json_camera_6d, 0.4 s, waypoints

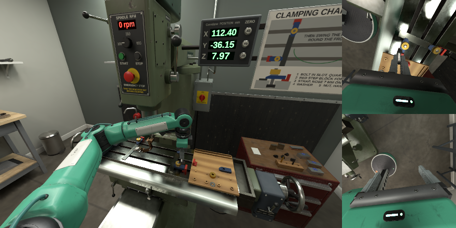R 538 167 41, 0 91 41, 85 22 -48, 110. L 54 204 620, 2 90 43, 12 -43 89, 8. Base. Head 32 24. Camera 552, 0 -91 -41
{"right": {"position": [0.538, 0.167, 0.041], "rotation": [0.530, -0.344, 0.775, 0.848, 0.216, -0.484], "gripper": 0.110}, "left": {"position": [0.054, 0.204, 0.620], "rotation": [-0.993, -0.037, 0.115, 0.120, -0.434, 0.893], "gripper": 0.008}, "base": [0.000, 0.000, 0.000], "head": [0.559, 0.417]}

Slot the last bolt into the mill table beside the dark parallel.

{"right": {"position": [0.538, 0.168, 0.041], "rotation": [0.530, -0.345, 0.775, 0.848, 0.215, -0.484], "gripper": 0.110}, "left": {"position": [-0.090, 0.226, 0.597], "rotation": [-0.993, -0.036, 0.116, 0.120, -0.451, 0.885], "gripper": 0.000}, "base": [0.000, 0.000, 0.000], "head": [0.559, 0.417]}
